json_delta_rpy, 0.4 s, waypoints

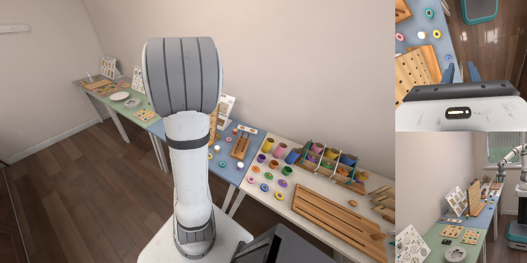R 355 -280 339, 1 0 -100, 9 100 0, 33. Base. Head -51 42. Camera -24 85 790, 47 -57 -67, -78 -63 0

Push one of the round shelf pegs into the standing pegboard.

{"arm": {"position": {"x": -80.9, "y": -105.8, "z": -59.4}, "rotation": {"roll": -0.2, "pitch": 0.0, "yaw": -3.5}}}
